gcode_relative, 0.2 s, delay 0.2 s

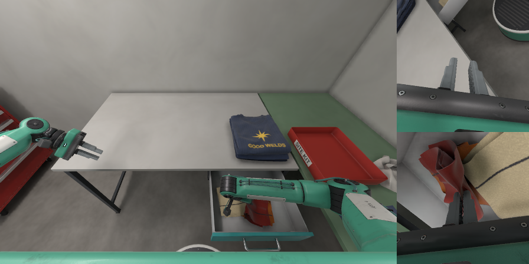R 400 -245 717, 0 -58 -81, 45 73 -52, 3. L 496 422 973, -4 -76 -64, -55 56 -63, 20. Base. Head 0 45. Camera 136 2 1469, 71 0 -71, 0 -100 0

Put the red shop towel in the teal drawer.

T1 G91 G1 X1.4 Y13.6 Z-2.8 A0.9 B0.9 C1.3 S0.0
